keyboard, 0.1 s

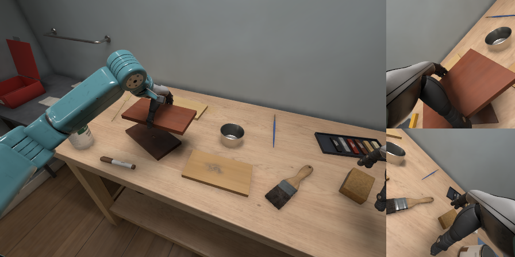R 408 367 232, 0 100 0, 37 0 93, 96, tips 15 -12 123, 21 106 124, 4 106 125. L -110 369 491, -7 100 3, -37 0 -93, 96, tips 15 18 120, 22 -112 119, 4 -112 123. Base. Head 22 41. Camera 532, 0 66 75, 100 0 0

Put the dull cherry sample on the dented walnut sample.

L> a1 w1 e1
